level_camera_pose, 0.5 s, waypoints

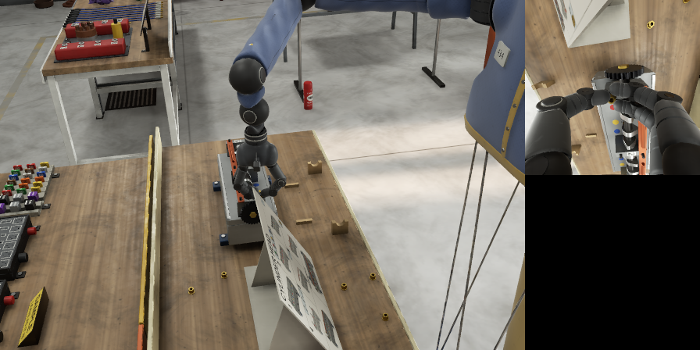R -57 905 1358, 0 100 1, -100 0 6, 1, tips 0 -15 160, 15 5 158, -15 13 161. Base. Camera 1081, -3 52 85, 100 5 0
R486726589500600501400500506001t500500500i500500500m500500500 B500500500

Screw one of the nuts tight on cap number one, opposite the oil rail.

R487727589499600500412500452006t500498500i500503500m500503500
